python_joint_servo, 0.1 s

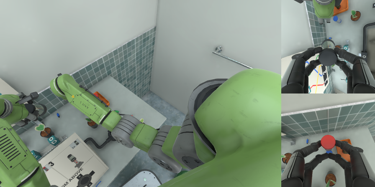R joints -24 18 35 60 139 96 -99, 695 15 212, 58 2 -81, 5 -100 1, 26, tips 18 -20 146, 18 22 146, -18 6 141, -18 -6 141. L joints -4 -16 81 74 129 136 133, 571 169 358, 54 -4 -84, -84 -2 -54, 29, tips 18 22 145, 18 -23 145, -18 -22 146, -18 23 146. Torso joints 775. Base. Camera 102 -40 813, 49 -35 -80, -58 -81 1
right.servo_j([-0.417, 0.321, 0.619, 1.042, 2.418, 1.671, -1.736])
right.gripper.move(0.026)
right.move_thumb(0.018, -0.020, 0.146)
right.move_index(0.018, 0.022, 0.146)
right.move_middle(-0.018, 0.006, 0.141)
right.move_ring(-0.018, -0.006, 0.141)
left.servo_j([-0.063, -0.271, 1.417, 1.298, 2.249, 2.377, 2.321])
left.gripper.move(0.029)
left.move_thumb(0.018, 0.022, 0.145)
left.move_index(0.018, -0.023, 0.145)
left.move_middle(-0.018, -0.022, 0.146)
left.move_ring(-0.018, 0.023, 0.146)
torso.move(0.775)
base.move(0.000, 0.000, 0.000)

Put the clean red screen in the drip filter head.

right.servo_j([-0.411, 0.360, 0.589, 1.005, 2.434, 1.642, -1.724])
right.gripper.move(0.011)
right.move_thumb(0.018, -0.001, 0.139)
right.move_index(0.018, -0.007, 0.134)
right.move_middle(-0.018, -0.004, 0.136)
right.move_ring(-0.018, 0.004, 0.136)
left.servo_j([-0.057, -0.231, 1.388, 1.269, 2.266, 2.358, 2.333])
left.gripper.move(0.014)
left.move_thumb(0.018, -0.002, 0.134)
left.move_index(0.022, 0.012, 0.129)
left.move_middle(-0.014, 0.012, 0.129)
left.move_ring(-0.014, -0.012, 0.129)
base.move(-0.042, -0.009, 0.002)
